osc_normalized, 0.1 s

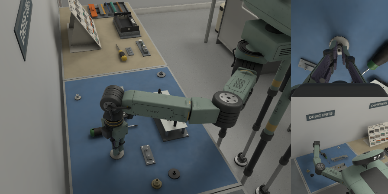R 830 138 39, 0 0 -100, 50 -87 0, 10. Base. Camera 908 737 814, -22 -72 -66, -96 28 2

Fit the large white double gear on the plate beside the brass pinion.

[0.000, 0.000, 0.056, 0.000, 0.000, 0.000, 0.88, 0.000, 0.000, 0.000]
